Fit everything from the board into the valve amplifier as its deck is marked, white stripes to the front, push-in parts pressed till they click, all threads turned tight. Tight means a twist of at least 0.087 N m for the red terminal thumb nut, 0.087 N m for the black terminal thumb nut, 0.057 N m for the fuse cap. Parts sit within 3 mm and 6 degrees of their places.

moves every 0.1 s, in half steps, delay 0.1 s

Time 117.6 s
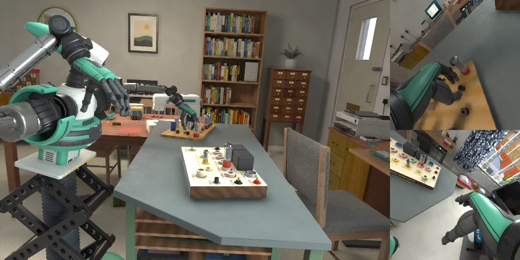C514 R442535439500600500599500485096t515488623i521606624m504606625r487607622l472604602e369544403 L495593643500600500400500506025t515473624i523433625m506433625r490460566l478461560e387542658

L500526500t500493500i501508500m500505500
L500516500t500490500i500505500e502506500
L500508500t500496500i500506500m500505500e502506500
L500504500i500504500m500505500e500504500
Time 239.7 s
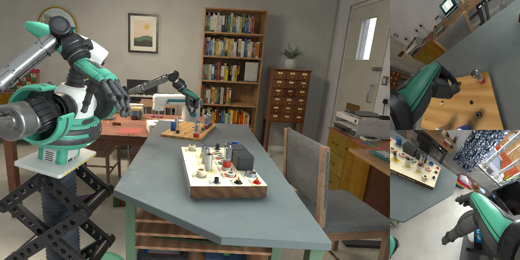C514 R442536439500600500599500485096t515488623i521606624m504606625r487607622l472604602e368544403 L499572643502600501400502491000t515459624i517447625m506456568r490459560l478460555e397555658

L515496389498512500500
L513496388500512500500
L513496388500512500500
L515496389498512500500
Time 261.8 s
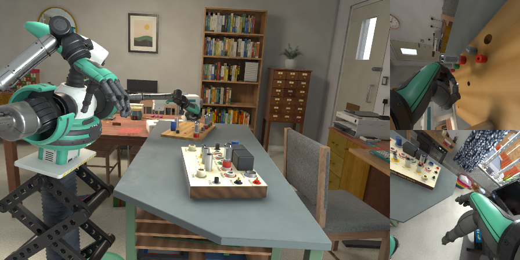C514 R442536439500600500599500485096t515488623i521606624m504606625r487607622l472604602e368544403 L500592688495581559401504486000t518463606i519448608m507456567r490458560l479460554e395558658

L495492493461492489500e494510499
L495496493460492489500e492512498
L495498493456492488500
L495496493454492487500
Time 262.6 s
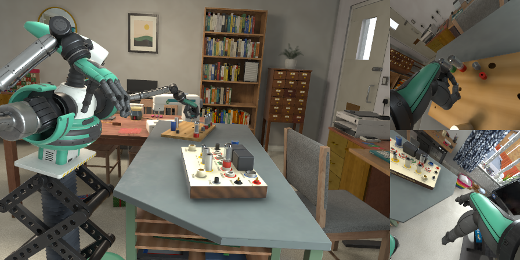C514 R442536439500600500599500485096t515488623i521606624m504606625r487607622l472604602e368544403 L499590683508600501405508470000t518463606i519448608m507456567r490458560l479460554e392563657

L494500492454492485500
L494502492456492486500
L495504493460492489500
L495506493461492489500e495526493
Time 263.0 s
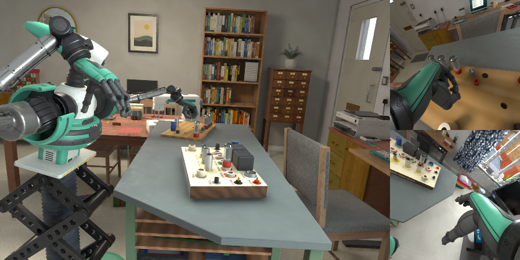C514 R442536439500600500599500485096t515488623i521606624m504606625r487607622l472604602e368544403 L498590680519593468408506461000t518463606i519448608m507456567r490458560l479460554e390566657

L495510493465494490500
L495512493469494491500e491514496
L497514495473494492500e488502499
L497516497477496493500
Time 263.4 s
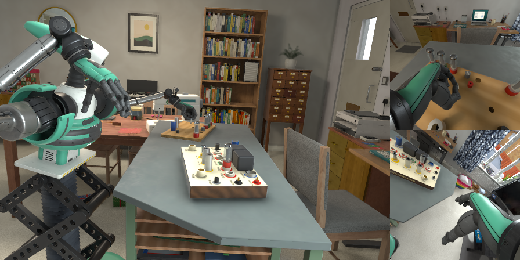C514 R442536439500600500599500485096t515488623i521606624m504606625r487607622l472604602e368544403 L498592677528580447410502456000t518463606i519448608m507456567r490458560l479460554e389570655

L497516497485498494500
L498514498490498498500
L500514498494498499500
L500514498
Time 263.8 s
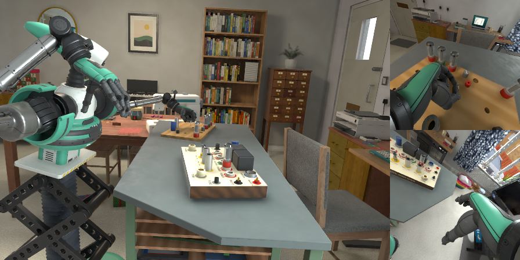C514 R442536439500600500599500485096t515488623i521606624m504606625r487607622l472604602e368544403 L498595676532571438412500453000t518463606i519448608m507456567r490458560l479460554e387572655

L500512500
L500508500
L500506500
hold
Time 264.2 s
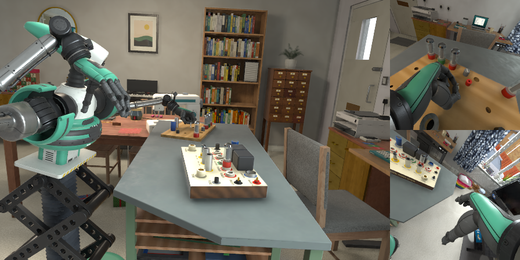C514 R442536439500600500599500485096t515488623i521606624m504606625r487607622l472604602e368544403 L498597676533571437412500453000t518463606i519448608m507456567r490458560l479460554e387572655

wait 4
L498500500
hold
hold
L500500500
hold
hold
L500500498504500501500
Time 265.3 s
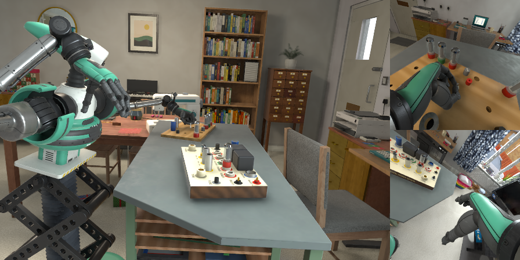C514 R442536439500600500599500485096t515488623i521606624m504606625r487607622l472604602e368544403 L498598676533571437412500453000t518463606i519448608m507456567r490458560l479460554e387573655

L500500498508500502500
L500500498514500503500t499498499i501503499l500500501
L500500498520500503500
L501500496522500503500
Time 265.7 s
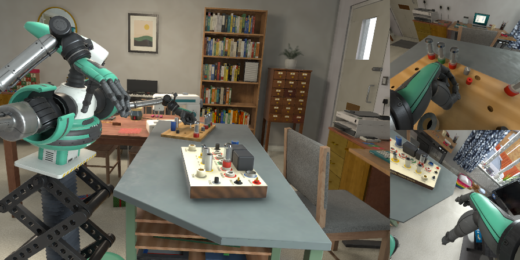C514 R442536439500600500599500485096t515488623i521606624m504606625r487607622l472604602e368544403 L498598676532576443412502453000t517462606i519449608m507456567r490458560l479460554e386572655

L499500496521500505500t501498499m500500501
L500500498518500504500i500502499
L500500500510500500500t501497499i500502498
L500500500m500500499l501500500
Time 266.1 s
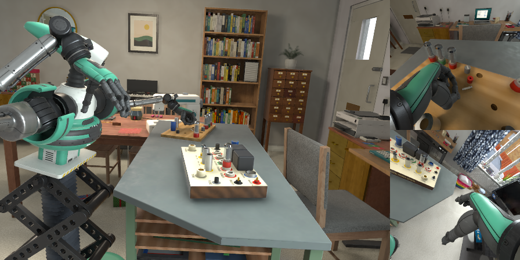C514 R442536439500600500599500485096t515488623i521606624m504606625r487607622l472604602e368544403 L498599676530584454412506454000t518462606i520450608m507456568r490458560l478460555e384570655

Lt500496499i500503498m500499498r500500499l501500499
Lt500497499i500502499l500500499
L500500498t500501500i500498500m500500501r500501501l500500501
L501500496502502502500t500506500i499491500r500500502l500500503
L502500492503502505500t500509502i498487500m500502505r500503504l500500503
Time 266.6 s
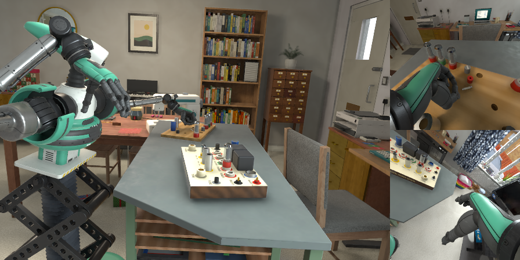C514 R442536439500600500599500485096t515488623i521606624m504606625r487607622l472604602e368544403 L498599676530584455412507454000t517462606i519448607m507456567r490459560l478460555e384570655

L502500490503502505500r500502504l500500503
L503500486503504505500t500504500m500501504
L503500486505504507500m499499503
L504500484505504507500r500499501l501500501
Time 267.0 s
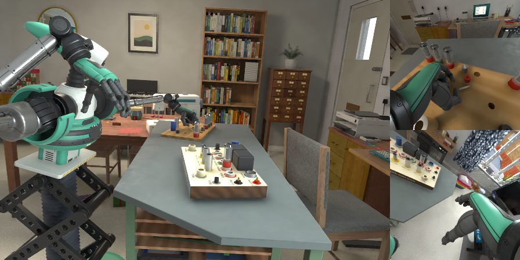C514 R442536439500600500599500485096t515488623i521606624m504606625r487607622l472604602e368544403 L498599673526586456410504456007t517470607i518436608m507458572r490461564l478460558e385569656

L503500486505504507500r500499501
L503500486503504507500r500499501l500501501
L503502488503504505500l500501501
L502502492
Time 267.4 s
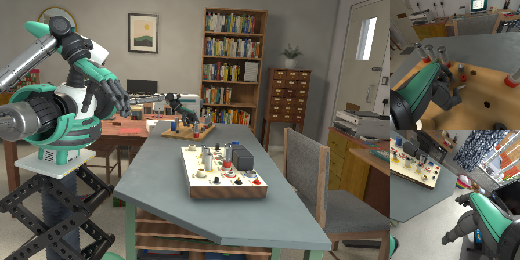C514 R442536439500600500599500485096t515488623i521606624m504606625r487607622l472604602e368544403 L499599670520589458409501459008t517470606i518436608m506457574r490460566l478460559e386567656

L501500496502502502500
hold
hold
L500500500
L502504500
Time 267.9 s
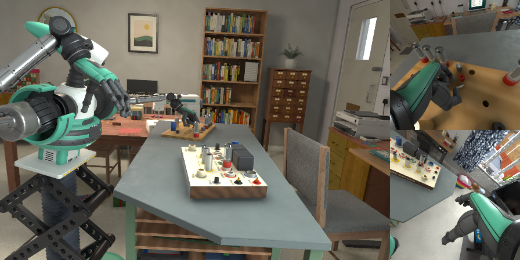C514 R442536439500600500599500485096t515488623i521606624m504606625r487607622l472604602e368544403 L499600670518589459408500460008t517470606i518436608m506457574r490460566l478461560e387566657

L502510498
L502512498
L500512500
L500510500
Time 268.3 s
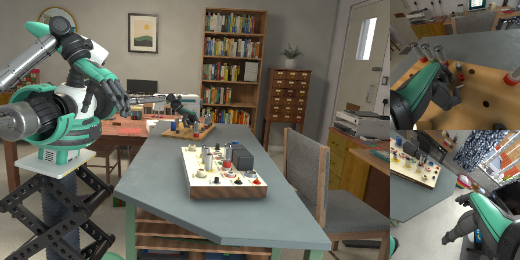C514 R442536439500600500599500485096t515488623i521606624m504606625r487607622l472604602e368544403 L499601670518589459408500460008t517470606i518436608m506457574r490460566l478461560e387566657

L500510500
L500510500
L500512500
L498512500
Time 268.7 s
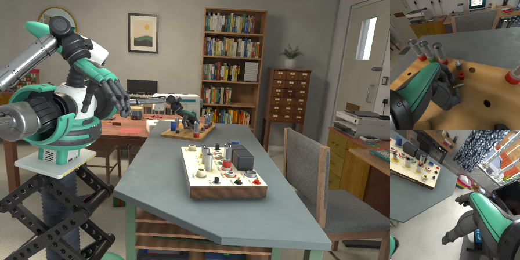C514 R442536439500600500599500485096t515488623i521606624m504606625r487607622l472604602e368544403 L499604670518589459408500460008t517470606i518436608m506457574r490460566l478461560e387566657

L498512500
L500500500
hold
hold
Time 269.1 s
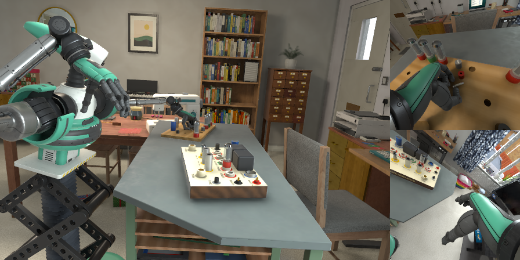C514 R442536439500600500599500485096t515488623i521606624m504606625r487607622l472604602e368544403 L499605670518589459408500460008t518470606i518436607m506457574r490460566l478461560e387566657

hold
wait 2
Lt500496500i500504500
Lt500495500
Li501505500
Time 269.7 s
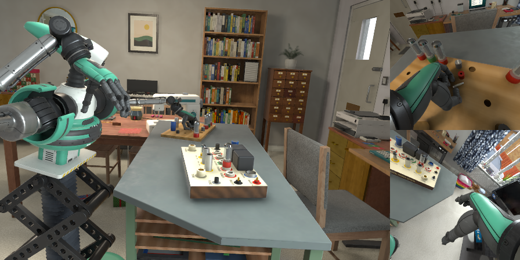C514 R442536439500600500599500485096t515488623i521606624m504606625r487607622l472604602e368544403 L499605670518589459408500460007t518469606i518436608m506457574r490460566l478461560e387566657

L500502500i501505500
Li501505500
Lt500499500i500505500
Lt500498500i500505500
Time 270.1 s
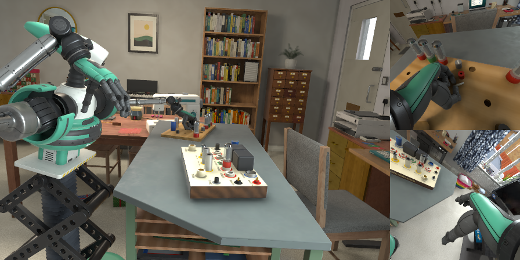C514 R442536439500600500599500485096t515488623i521606624m504606625r487607622l472604602e368544403 L499605670518589459408500460000t518465606i519442608m506457574r490460566l478461560e387566657

L500502498i500505500
Lt500497500
Lt500502500i500500501
Lt500499499i500502499r500500499l501500499
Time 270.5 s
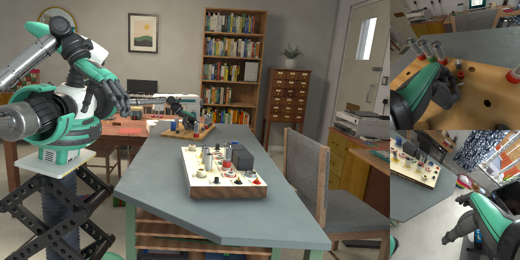C514 R442536439500600500599500485096t515488623i521606624m504606625r487607622l472604602e368544403 L499605669518589459408500460000t518463606i519447608m506457574r490460566l478461560e387566657

Li501502498m500500497r500500497l501500497
Lt500497499i501503498
Lm500500497r500500497l500500497
Lm500500497r500500497l500500498
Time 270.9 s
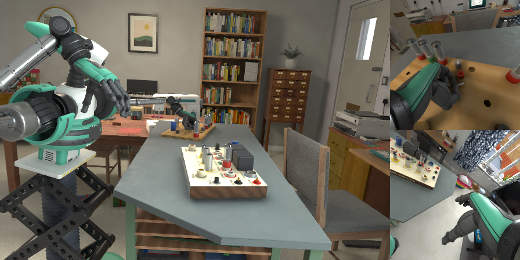C514 R442536439500600500599500485096t515488623i521606624m504606625r487607622l472604602e368544403 L499605669518589459408500460000t518463606i519447607m506457571r490460563l479461557e387566657

L500502500m500500497l500499498
Lm500500497r500499498l500499498
hold
hold
hold
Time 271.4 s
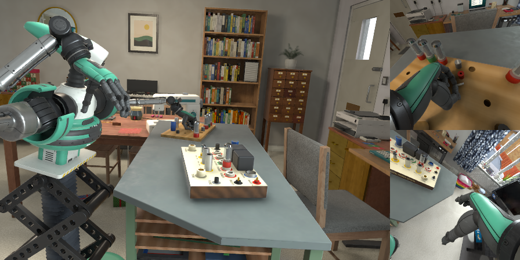C514 R442536439500600500599500485096t515488623i521606624m504606625r487607622l472604602e368544403 L499605669518589459408500460000t518463606i520447607m506456567r490459560l478460554e387566657

hold
hold
Lm500499499r500499499
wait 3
L500498500
L500494500
L500488500t500498499i500502499
L500484500t500499499m500500501
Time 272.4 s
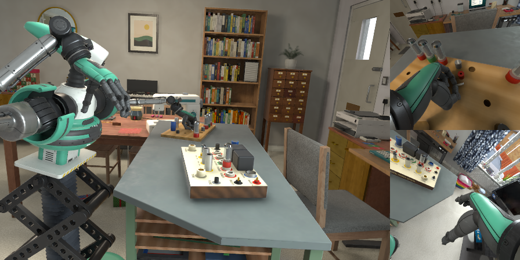C514 R442536439500600500599500485096t515488623i521606624m504606625r487607622l472604602e368544403 L499604669518589459408500460000t518463606i520447608m506456566r490458559l478460554e387566657

L500486500r500500501
L500488500l500500501
L500486500t500498500m500500501
L500480500
